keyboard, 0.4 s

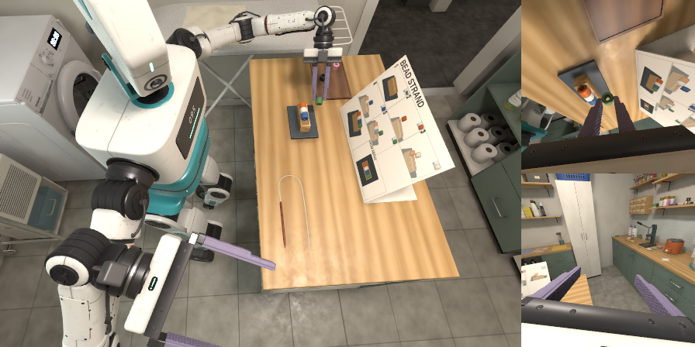R -10 460 -10, 92 29 -26, -32 19 -93, 128. L 225 775 693, 3 78 -62, 98 -13 -12, 27. Base. Camera 891, 1 90 43, 100 -1 0

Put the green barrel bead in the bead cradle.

L> a33 f4 s42 k11 q7 j6 x5
